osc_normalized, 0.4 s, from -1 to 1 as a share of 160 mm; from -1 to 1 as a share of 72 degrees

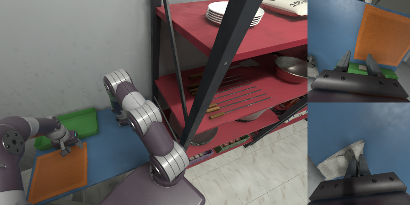R 476 -270 840, 10 -15 -98, -81 56 -17, 11. L 478 45 957, 1 -1 -100, 39 92 0, 48. Base. Camera -5 -55 1630, 46 -46 -76, -71 -71 0

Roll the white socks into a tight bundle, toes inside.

[-0.031, 0.001, 0.023, 0.006, 0.003, -0.028, 0.89, 0.003, 0.002, -0.002, 0.000, 0.000, 0.000, -0.03, 0.000, 0.000, 0.000]
